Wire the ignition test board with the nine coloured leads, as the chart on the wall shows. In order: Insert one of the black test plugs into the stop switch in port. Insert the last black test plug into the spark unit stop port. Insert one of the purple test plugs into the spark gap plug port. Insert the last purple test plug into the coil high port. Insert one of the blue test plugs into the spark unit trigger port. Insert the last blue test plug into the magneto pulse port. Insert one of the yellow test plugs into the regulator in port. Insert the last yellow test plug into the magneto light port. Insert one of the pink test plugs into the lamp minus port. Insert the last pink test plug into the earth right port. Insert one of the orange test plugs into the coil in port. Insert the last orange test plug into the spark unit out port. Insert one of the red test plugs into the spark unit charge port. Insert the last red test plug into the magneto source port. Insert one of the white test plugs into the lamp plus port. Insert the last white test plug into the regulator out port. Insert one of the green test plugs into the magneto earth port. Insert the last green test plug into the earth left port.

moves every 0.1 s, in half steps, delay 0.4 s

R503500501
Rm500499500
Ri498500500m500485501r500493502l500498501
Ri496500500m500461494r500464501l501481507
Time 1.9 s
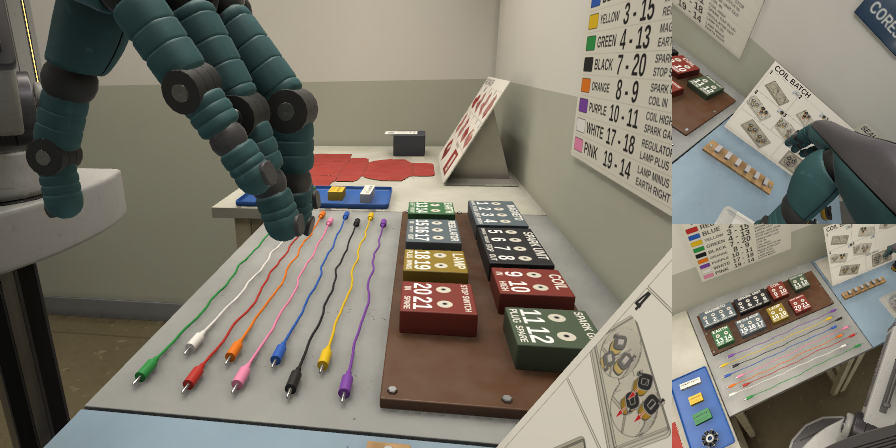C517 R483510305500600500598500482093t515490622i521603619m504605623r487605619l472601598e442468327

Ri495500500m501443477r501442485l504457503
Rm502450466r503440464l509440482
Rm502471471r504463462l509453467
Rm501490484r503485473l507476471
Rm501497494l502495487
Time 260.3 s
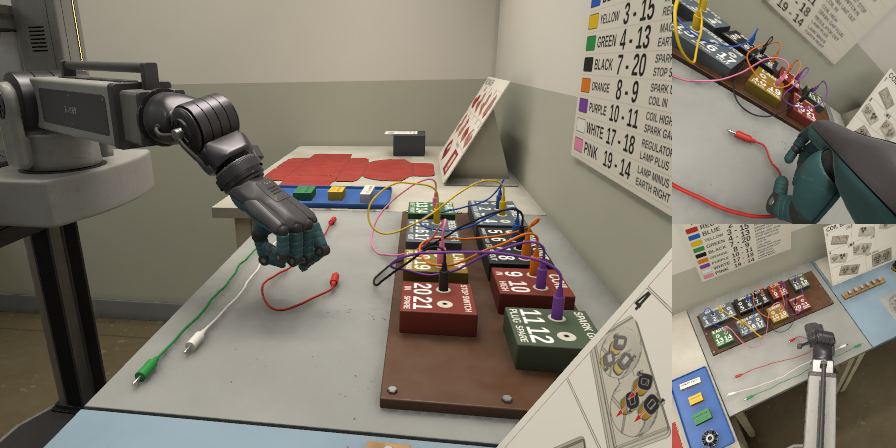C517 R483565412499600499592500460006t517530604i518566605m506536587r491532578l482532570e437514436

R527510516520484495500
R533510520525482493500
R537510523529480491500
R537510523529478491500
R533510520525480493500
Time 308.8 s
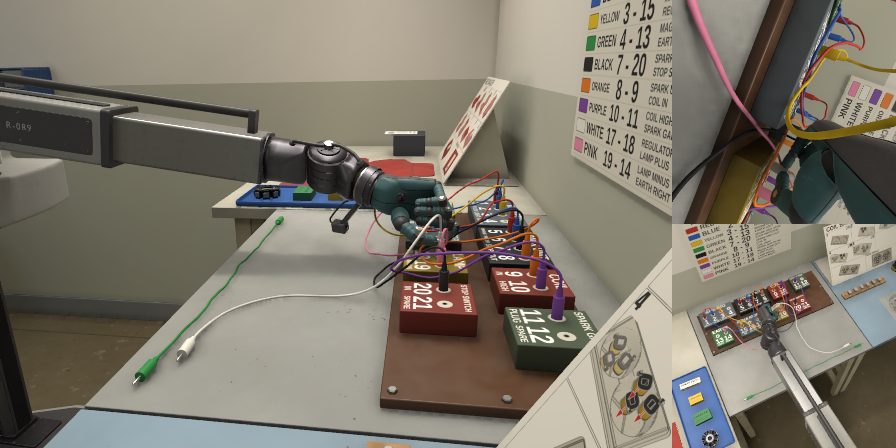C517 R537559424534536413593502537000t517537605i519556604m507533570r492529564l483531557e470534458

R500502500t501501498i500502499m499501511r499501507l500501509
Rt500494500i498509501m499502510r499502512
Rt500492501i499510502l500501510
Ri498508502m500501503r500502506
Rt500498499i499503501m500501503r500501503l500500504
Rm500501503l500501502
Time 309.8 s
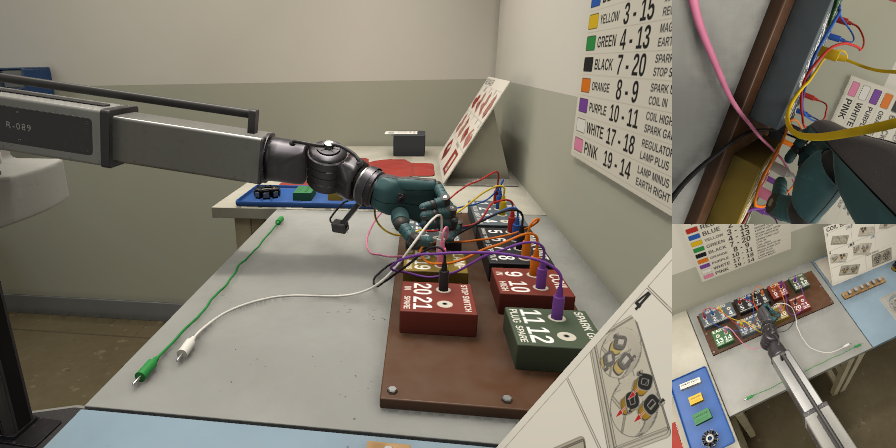C517 R537559424534536413593502537006t517529605i518566605m506534581r492531578l482532569e470534458

R469424514500502500500
R454440495502506499500
R438464471504510500500
R425492451505514502500
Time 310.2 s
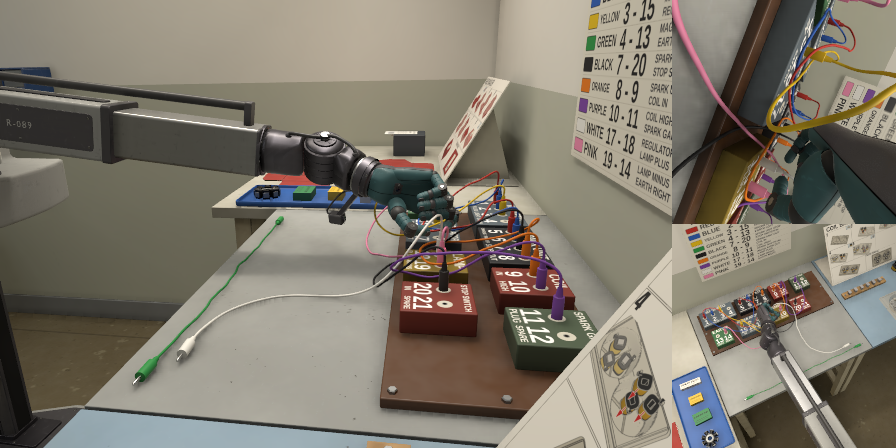C517 R536554426534536413593502537006t518530604i518566605m506536585r491532579l482532570e468529460

R416514442507516501500
R413526441507516501500
R413532441507516501500
R414534442507516501500
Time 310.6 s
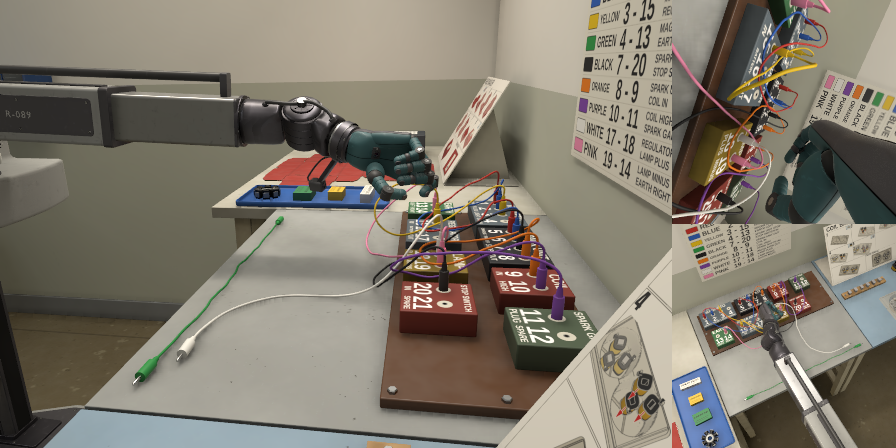C517 R525541425530538413594502534006t518530604i518566605m506536587r491532579l482532570e459518460

R414534442505516502500
R412532443505516502500
R413534445507516501500
R414534442507516501500
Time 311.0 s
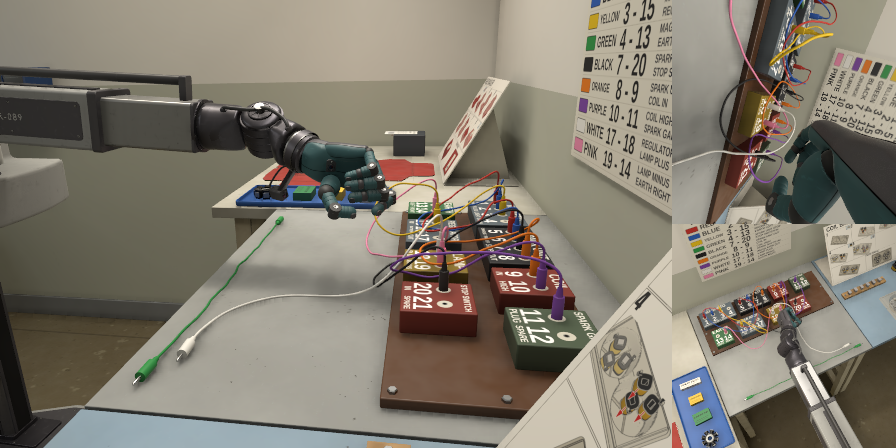C517 R506546412520543412597501523006t518530604i518566605m506536587r491532579l482532570e445520453

R415532440507516501500
R416532442507516501500
R417532443507516501500
R426528448505516502500
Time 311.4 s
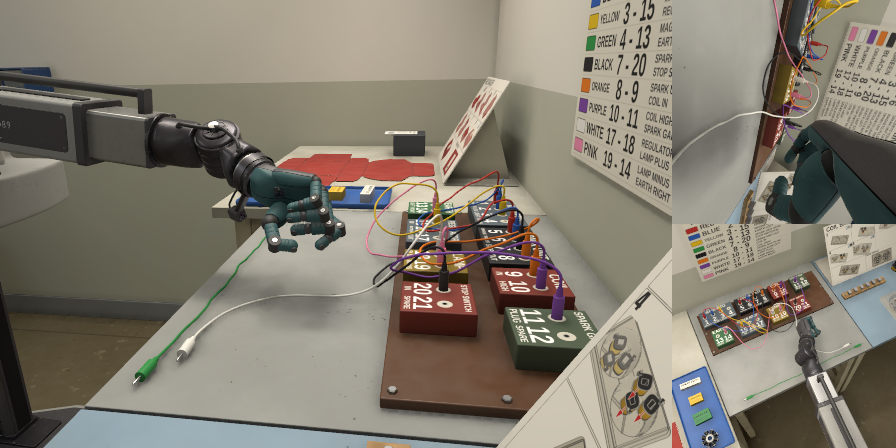C517 R487554400510547412599500512006t518530604i518566605m506536587r491532579l482532570e430525445

R435524455505514502500
R450520463503510503500
R463516473503508501500
R481508487
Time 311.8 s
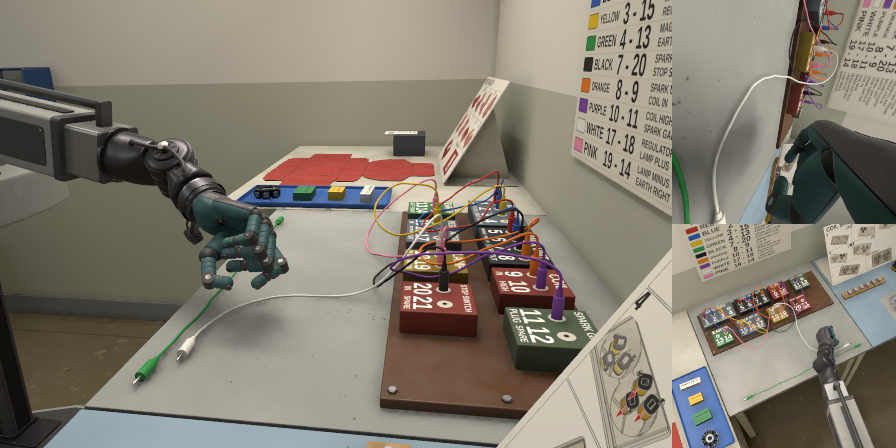C517 R468561387500552414600500500006t518530604i518566605m506536587r491532579l482532570e417528437

R496502495
hold
hold
hold
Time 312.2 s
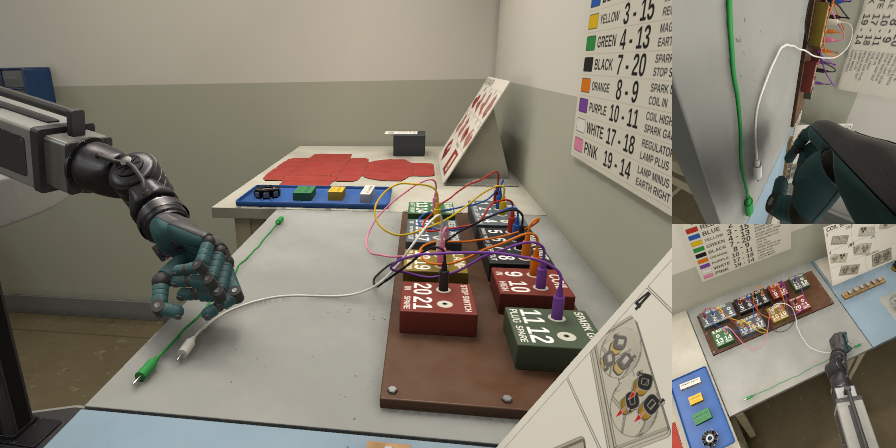C517 R456565379493554416600501493006t518530604i518566605m506536587r491532579l482532570e409531431

hold
hold
hold
hold
R500510500503496503500
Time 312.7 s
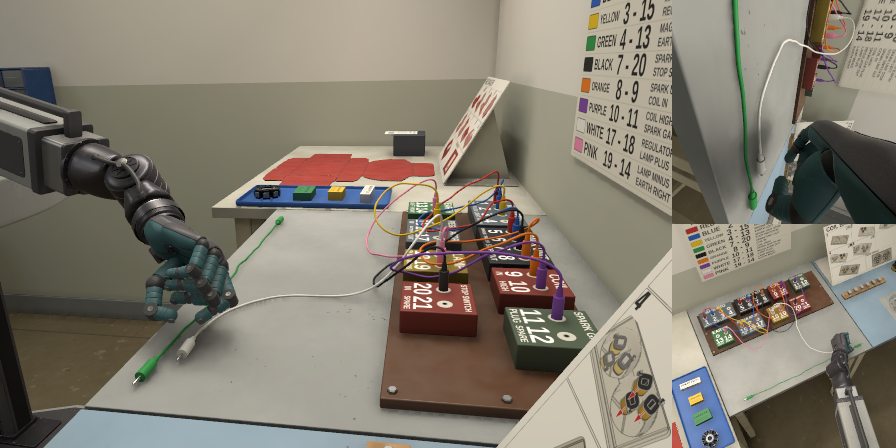C517 R455566378493554416600501492006t518530604i518566605m506536587r491532579l482532570e409531431

R500518500507490506500
R501526497505490506500
R501530497504492505500
R500530500
R500526500503498501500
R502516499
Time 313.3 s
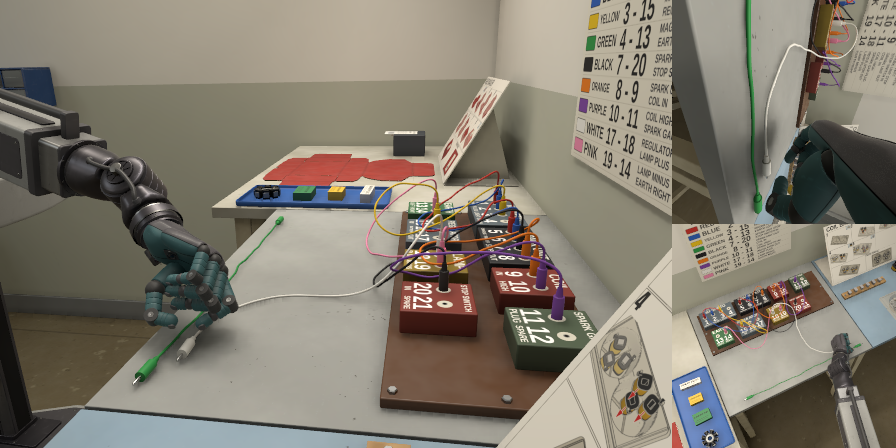C517 R455568378495556418600504497006t518530604i518566605m506536587r491532579l482532570e408531430

hold
Ri500499500
hold
hold
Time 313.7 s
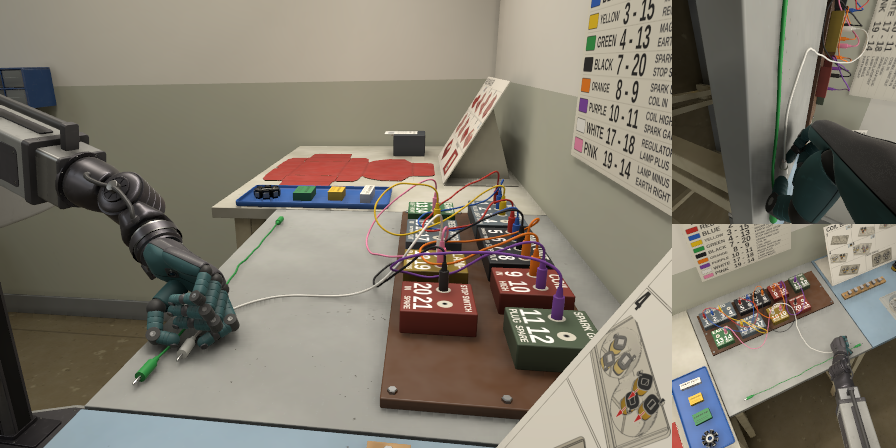C517 R455574378496558418600506499006t518530604i518566605m506536587r491532579l482532570e408535429

hold
Rt500501500i500498499
Rt500505500i501495499
hold
R500504500
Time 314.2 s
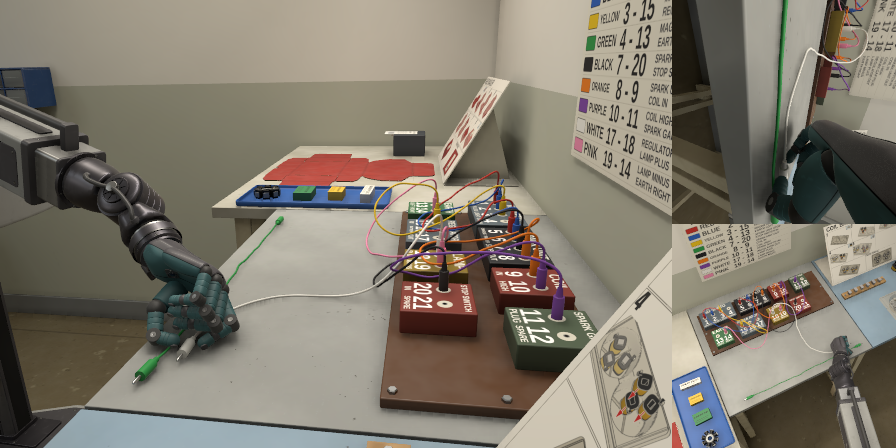C517 R455574378497558419600505499006t517530604i518566605m506536587r491532579l482532570e408535428

Ri501495499
Rt500501500
Rt500502500i500495499
Rt501503500i501496499
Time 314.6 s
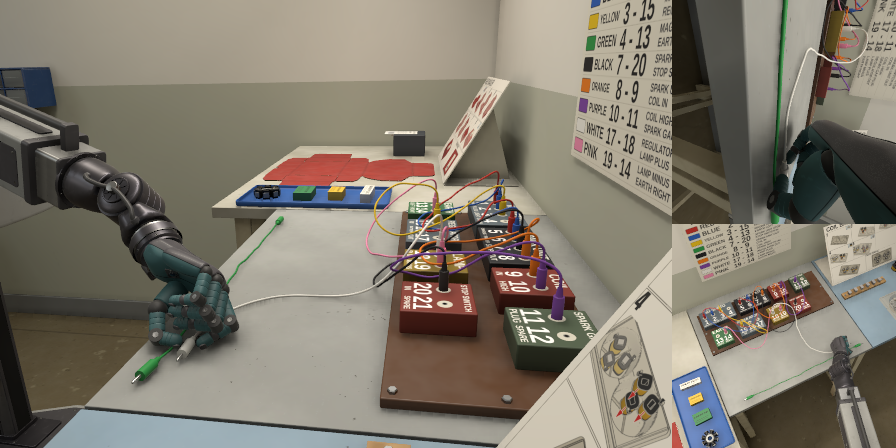C517 R455574378497558419600505500003t517533604i518564605m506536587r491532579l482532570e408535428

Rt500502500i500499500
Rt501501498i501497498m500500499r500499498l500500499
Rt501504497i501495497m500499496r500499496l501499497
Rt501506496i501493496m500498496l501499496
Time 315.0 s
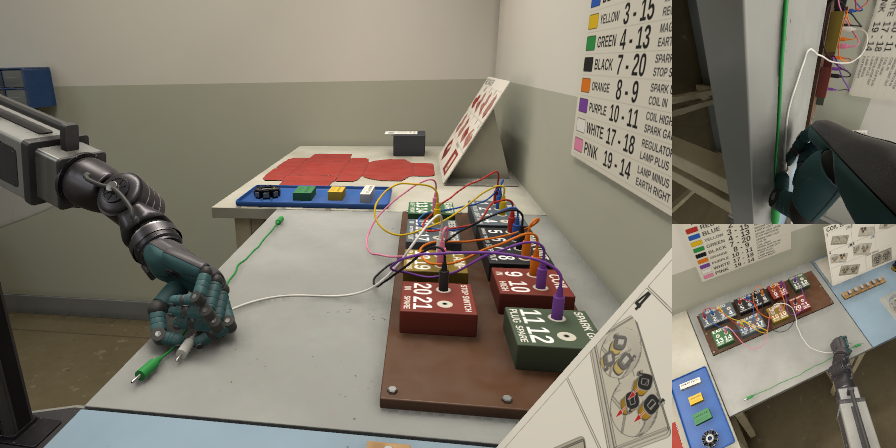C517 R455574378497558419600505500000t517535604i519560604m506536587r491532579l482532570e408535428

Rt501506497m500498496r500499496l502499496
R502496499m500498496r500499496l502499496
R502490499m500498496r500499496l501500496
R502482499i501495498m500499496r500499496l501499496
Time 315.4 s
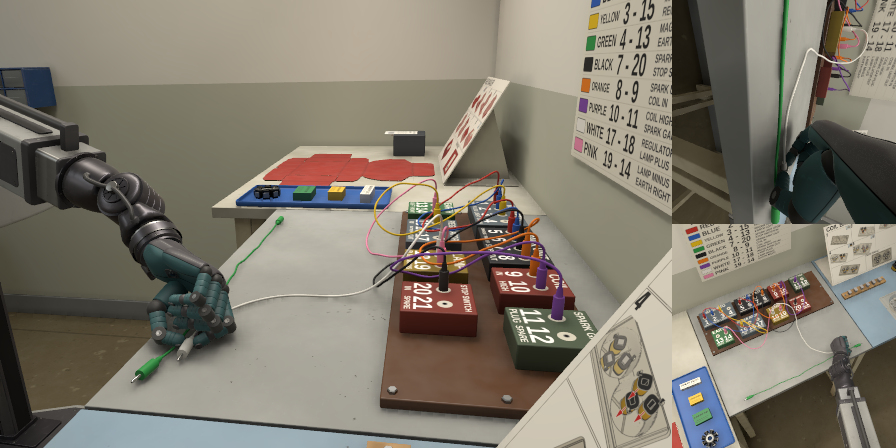C517 R455574378496558419600505500000t517536603i519559603m506536586r491531577l482532569e408535428

R500478500t500503498i500497499m500499496r500499496l501500496
R500476500t500502499m500499496r500499496l500500498
R502476499m500500497l500501500
R501484497r500500498l500500502
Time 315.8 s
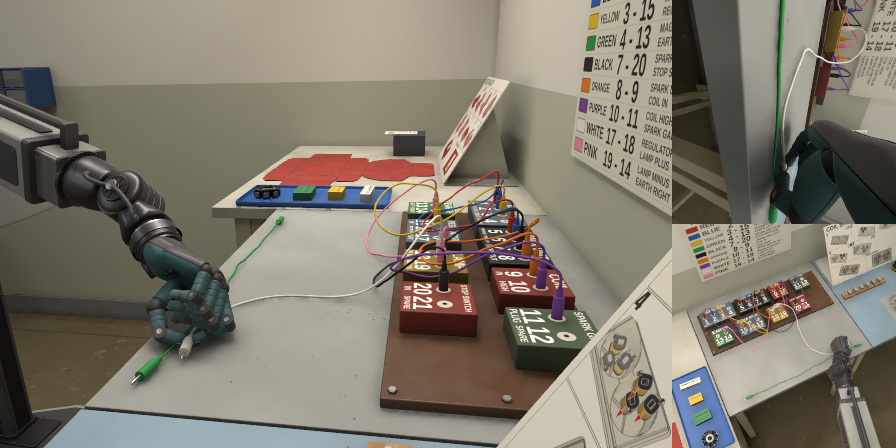C517 R455574378496558419600506499000t517536604i519558603m507534581r492530573l484531564e408535428

Rm500501500r500501498
R502500499
hold
R503500503
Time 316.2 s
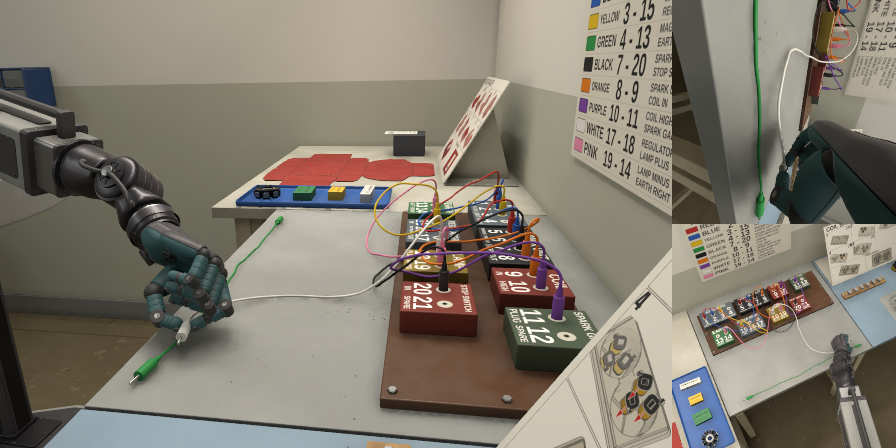C517 R455568378496558419600506499000t518537604i519559603m507532576r492529569l484531560e408530429

R509498516507504497500
R518494534515508493500
R525490550522512490500i500497499m500500501r499500500l500501502
R533486562527514488500
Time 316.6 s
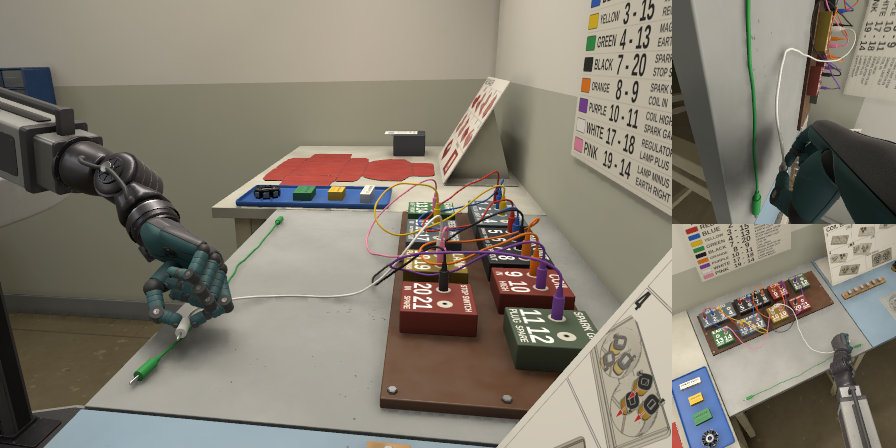C517 R455567378496558419600506499000t518536604i519559603m507533576r492530569l483531561e408530429

R536486565531516486500
R542486567533516485500t501503498i501496498r500500498
R545486565533516485500m500500499r500500497l501500500
R547486564533516485500t500504497i501495497m500500497r500500496l501500499
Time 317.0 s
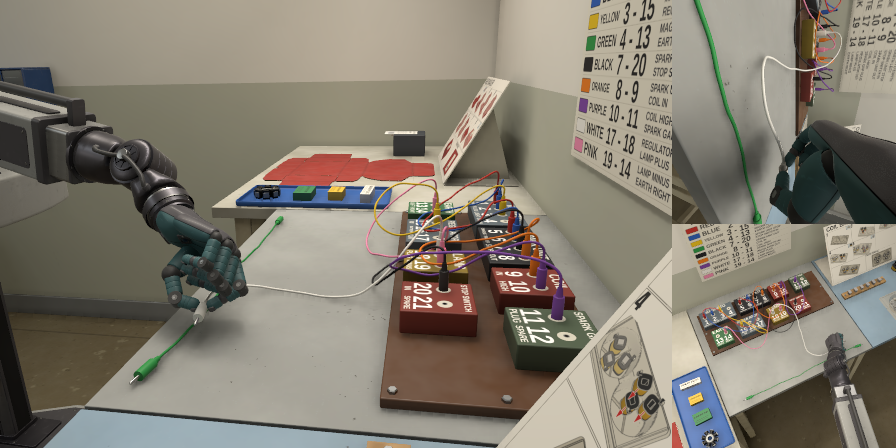C517 R459566387495568427600500493000t517536604i519559604m507533576r492530569l483531561e411527433

R550486561531514486500t500505497m500499496l501500498
R553486559531514486500i501494497m500499496r500500496l501500498
R556486556533516485500m500500497r500500496l501500498
R559486552533516485500r500500496
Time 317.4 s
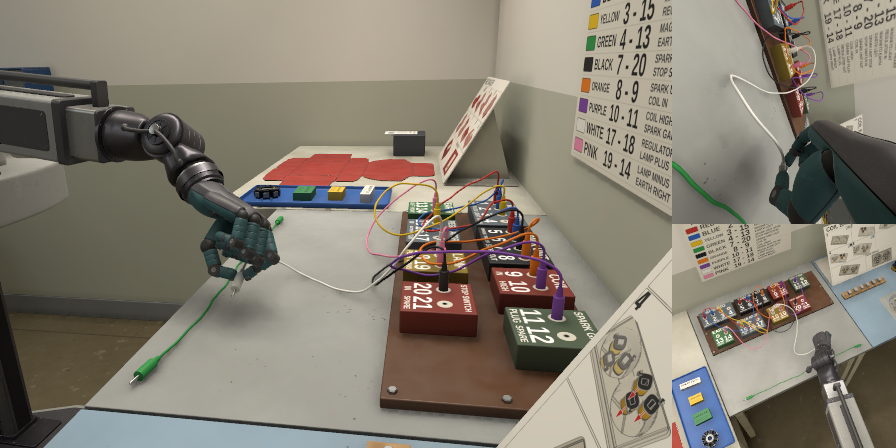C517 R468563403495584446598493480000t518536604i519558604m507533576r492530569l483531561e418521440

R562486549533516485500
R565488545533516485500
R568488543533516485500
R569486541531516486500
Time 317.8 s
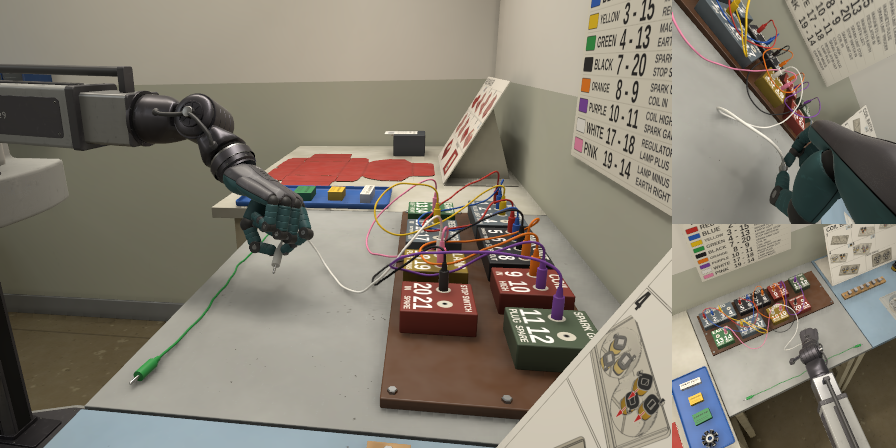C517 R480560417500595468593489466000t517536604i519558603m507533571r492529566l483531558e427516445

R571486536530514484500
R573486535532514483500
R575488529533516485500
R578486526533516485500
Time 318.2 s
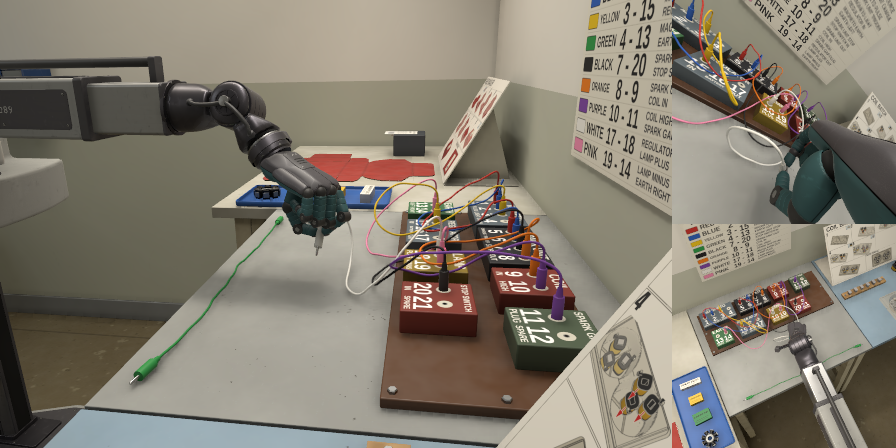C517 R494558428507599491587489452000t517537604i519558603m507533571r492529565l483531557e438512448

R578486521532516483500
R577486520532516483500
R577488515532516483500
R574490512530516484500
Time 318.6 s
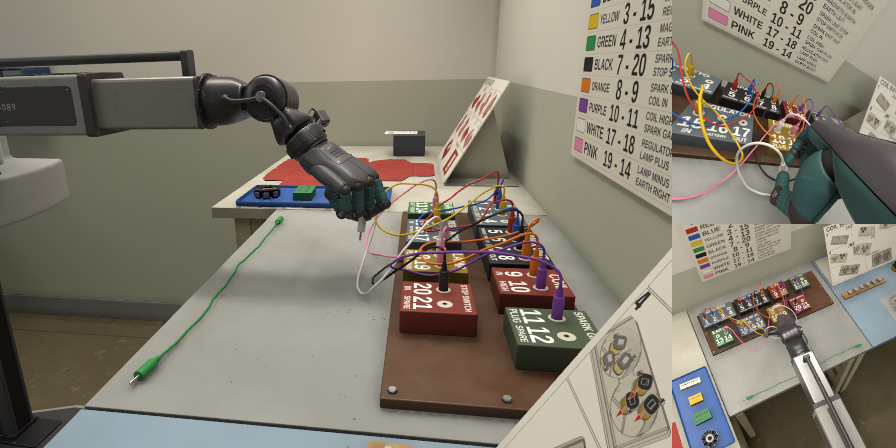C517 R511555437518597513580494440000t517537604i519558603m507533571r492529565l483531557e451510449

R566496509526514486500
R552506507521510488500
R532520503512506492500
R513528499505502498500
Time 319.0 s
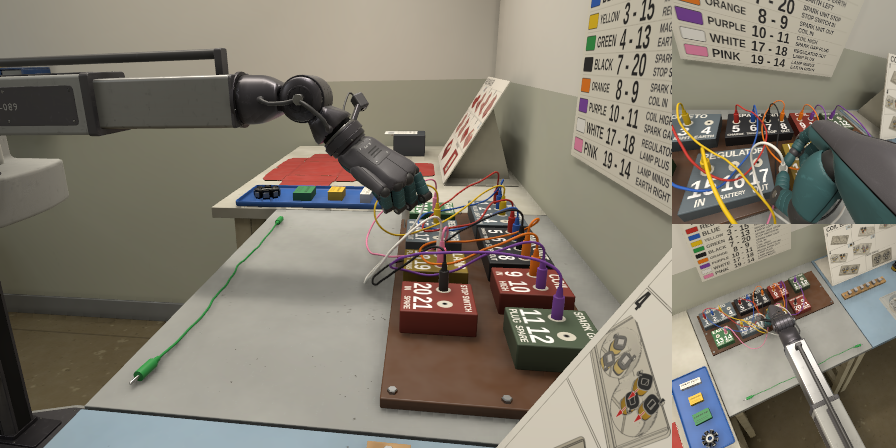C517 R528552442531589533571501430000t517537604i519558603m507533571r492529565l483531557e464510447

R502520499i501496498m500500499r500500498
Rt500503498i500498499m500500501
Rt501502498m500500503r500500501l500500503
Rm500500505r499500502l500500505
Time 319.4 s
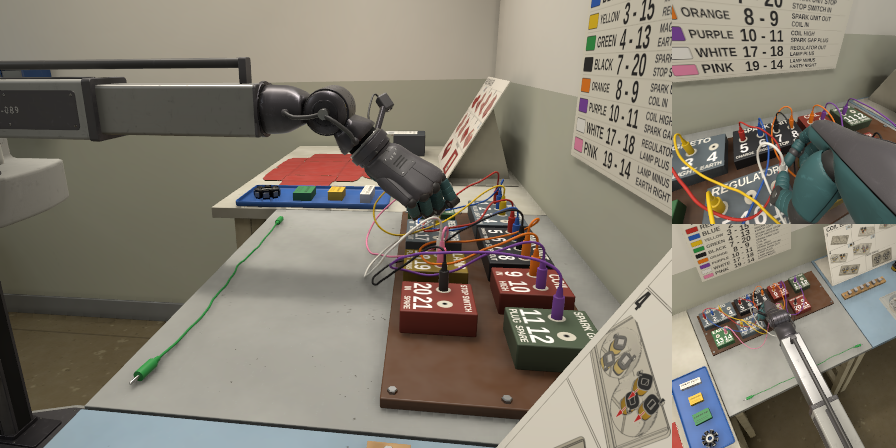C517 R538554445539582542567506426000t517537604i519558603m507533571r492529565l483531557e472513446

Rm500500505r499500503
Rt500502499m500501504l501500504
hold
hold
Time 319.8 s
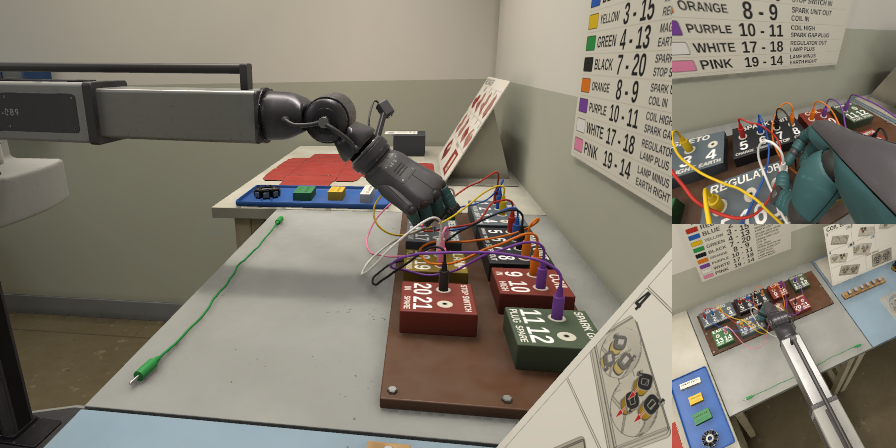C517 R538555445539582542567506426000t518537604i519559604m507533572r492529566l483531558e472515446

hold
R501506497500502496500
R504512500
R513510509500500496500m500500501r500501500
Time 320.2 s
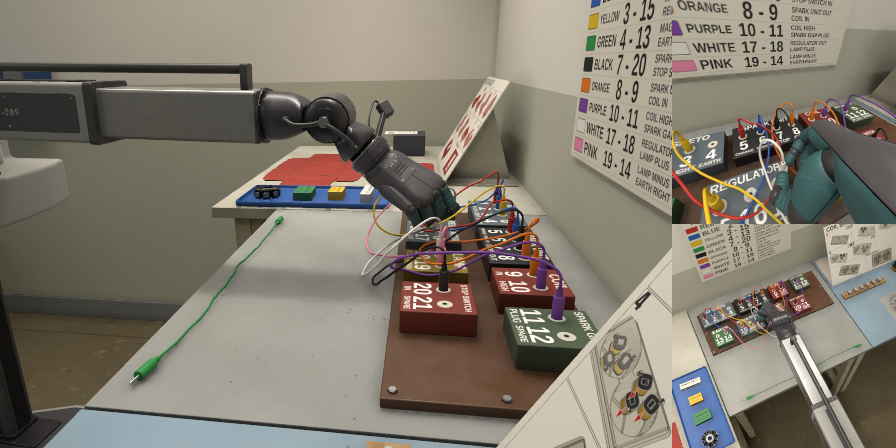C517 R538555445539582542567506426000t518536604i519559604m507533577r492529569l483531561e472515446

R522506519
R524502518
R519500513
R510500507
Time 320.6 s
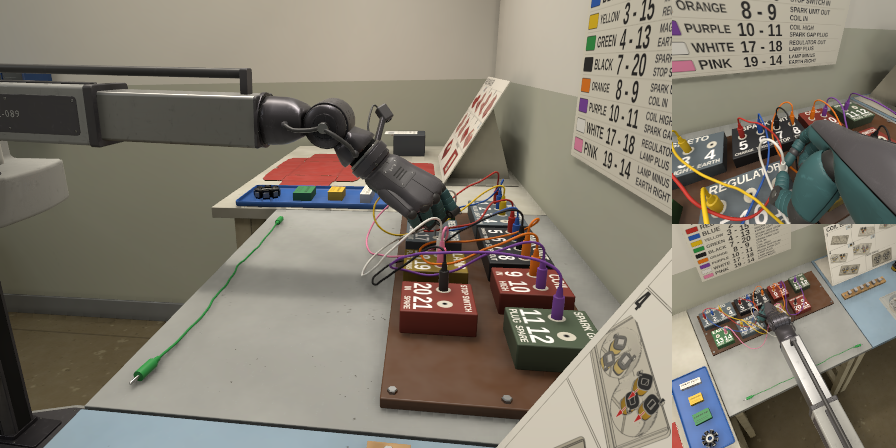C517 R539557445541581542566505425000t518536604i519559604m507534577r492529569l483531562e472517446

hold
R493498494
R488496488
R484496485
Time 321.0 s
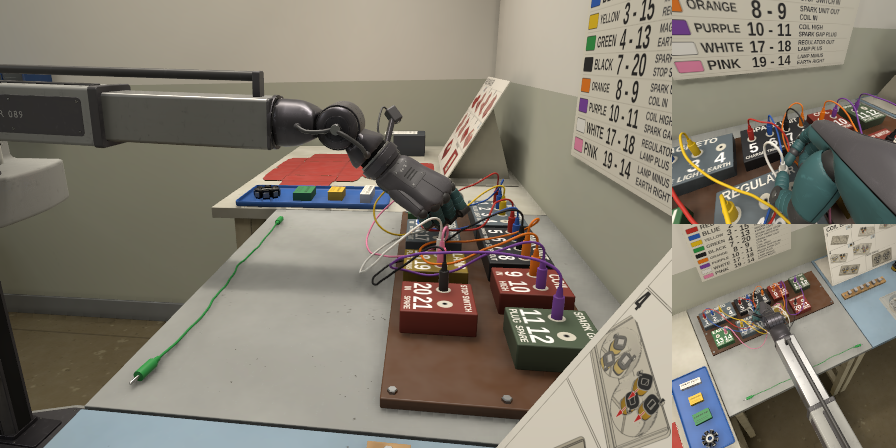C517 R543558449542580542567504426000t518536604i519559604m507533578r492530570l483531562e476518450

R484498485
R491498489
hold
hold
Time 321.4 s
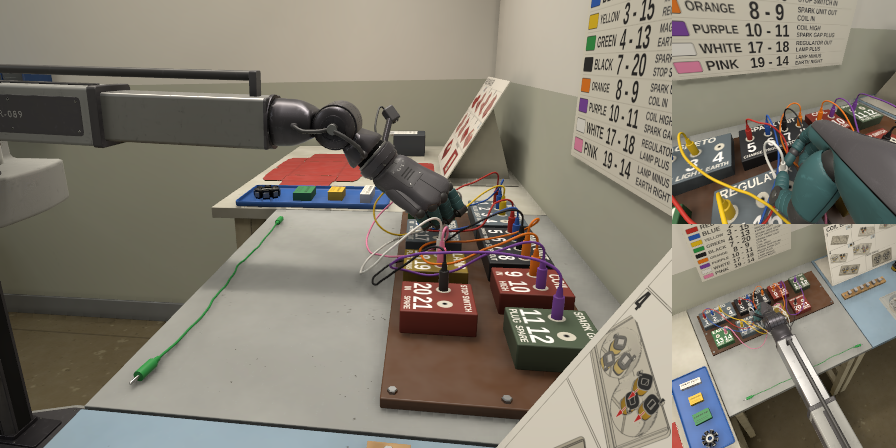C517 R541557447542580542567504426000t518536604i519559604m507533578r492530570l483531562e475518449

hold
R500502500
R501504502502500499500
R503504501
R502504499
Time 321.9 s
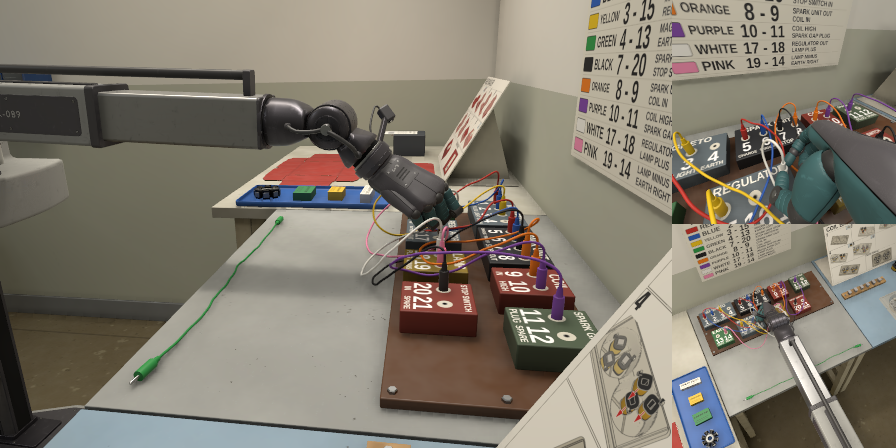C517 R540557446542580542567504426000t518536604i519559604m507533578r492530570l483531562e473518447

R499508498
R499510498
hold
Rr500499499
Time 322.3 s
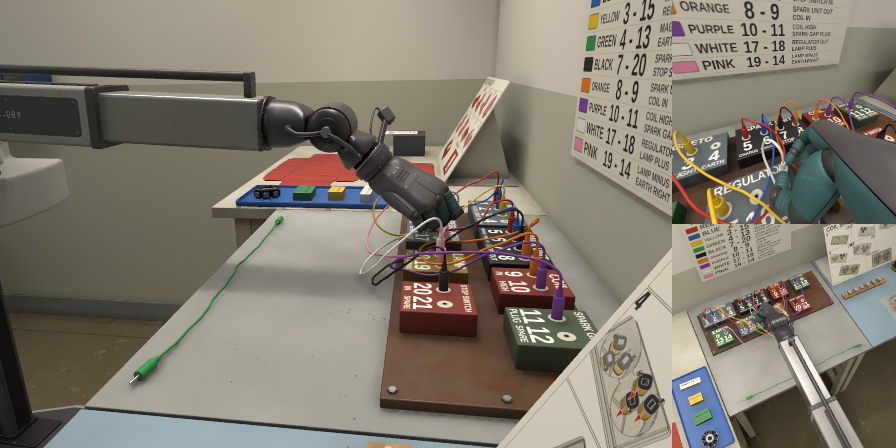C517 R540558446542580543567504426000t518536604i519559604m507533578r492530570l483531562e473519447

Rt500503498i501496498m500500499r500499498
Rt500504498m500500498r500499497l501500499
Rt500506497i501494497m500500497r500500496
Rt500512493i502488493m500500498r500500497
R501502497t502519488i504483488m500499498r500500497
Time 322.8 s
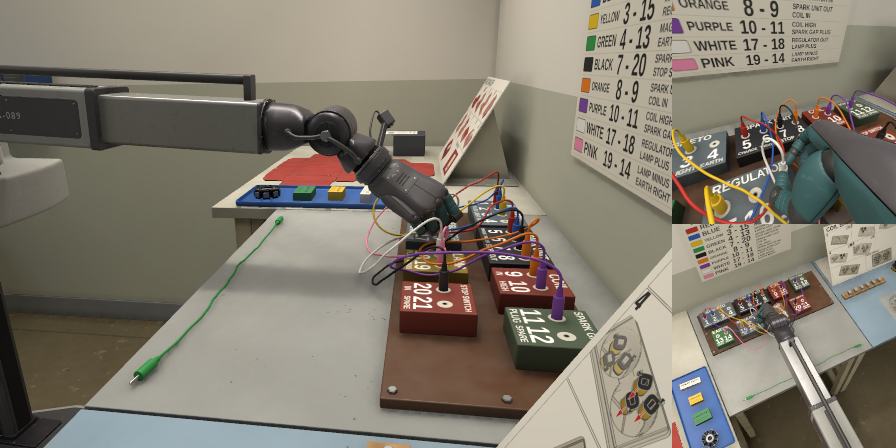C517 R540559446543580543567504426000t518536604i519558603m507533578r492530570l483531562e473520447

Rt502521485i504482486m500499497r500500496l501500499
R502502495t502522484i503482486m500499497l500500498
R502506495t502523484i504483488m500500497r500500496
R502508495l500500499
R503512497t501523483m500500498
